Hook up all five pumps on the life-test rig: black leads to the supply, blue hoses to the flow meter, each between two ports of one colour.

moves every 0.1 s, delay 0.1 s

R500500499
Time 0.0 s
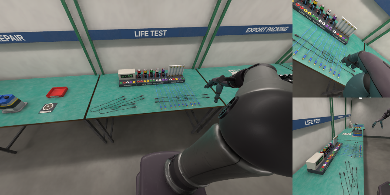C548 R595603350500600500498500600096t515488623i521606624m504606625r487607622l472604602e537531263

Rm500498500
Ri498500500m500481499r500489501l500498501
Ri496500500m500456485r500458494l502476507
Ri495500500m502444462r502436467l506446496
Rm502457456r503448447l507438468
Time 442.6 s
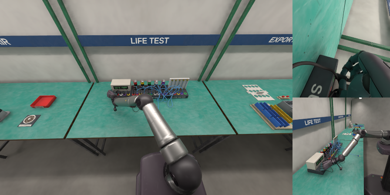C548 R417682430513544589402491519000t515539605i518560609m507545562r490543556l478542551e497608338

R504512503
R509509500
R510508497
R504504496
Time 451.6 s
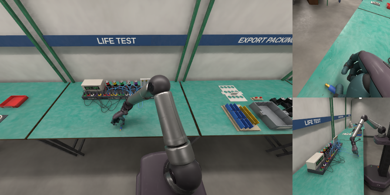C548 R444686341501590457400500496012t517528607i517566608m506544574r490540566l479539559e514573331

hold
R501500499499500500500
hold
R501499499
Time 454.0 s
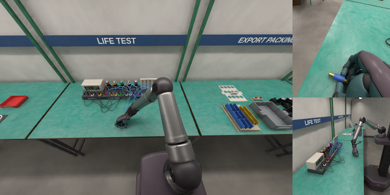C548 R446697341492589455401499516007t518530606i518560608m506544574r490540566l479539559e519580337

Rt499500500i500499500
Rt500509497i502492496m500500498r500500498l500500499
Rt501517493i503486491m501500497r500500497l501500497
Rt501521491i503482489
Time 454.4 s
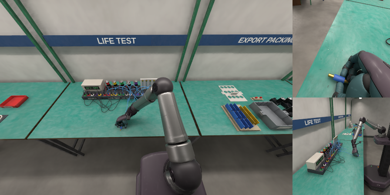C548 R447698341492589455401499516004t519532604i519556606m506544573r490540565l479539559e519580337

Rt501520491m500500497r500500497l501501497
Ri503484490m500500497r500500497l501501497
Rt501519490i503483490m500500497
Rm500500497r500500497l500500498
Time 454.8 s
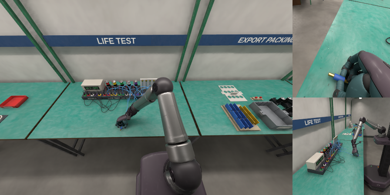C548 R447698341492589455401500516000t519534605i519556606m506544570r490540561l479540555e519580337

Rm500500497l500500498
R500501499i504483489m500500497r500501497l500500498
R500495499
R500486499m500500497l500501499
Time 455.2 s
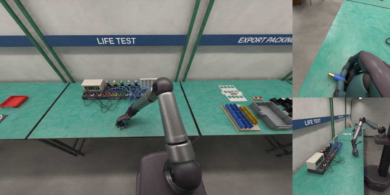C548 R447698341492589455401499516000t519535605i519556607m506544566r491540558l479540553e519580337

R501474498r499501499l500501499
R501463498t501513492i503486491m500501497r499501498l500501499
R502455499t500509495i502490494l500501498e504466480
R501454499t500507496i502492495r500501499l500501499e504468479
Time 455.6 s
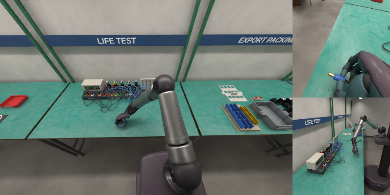C548 R447689341492589455401499516000t519535605i519556607m507545563r490541556l479541551e520574334

R501468499r500502499e503479485
Re501490493
hold
hold
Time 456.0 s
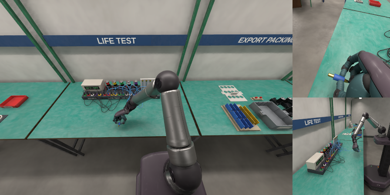C548 R447679341492589455401500516001t519535606i520557607m507545562r490543555l478542550e521565328

hold
R509491506508499499500
R517482514515497498500
R526477521521496498500
